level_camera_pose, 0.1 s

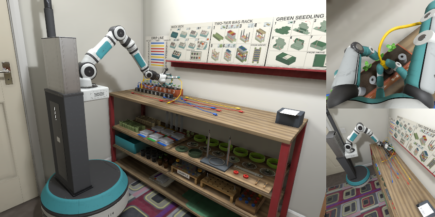R 88 272 1858, 84 34 42, -22 93 -30, 19, tips 0 -18 132, 113 -36 129, 13 13 132, -11 12 131, -112 -36 130. Base. Camera 1173, 1 27 96, 100 -2 0
R522568714584534542478593470019t500500500i500500500m500500500r500500500l500500500 B500500500

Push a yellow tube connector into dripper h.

R522570714584534542477592470020m474498485r521504493l499500499
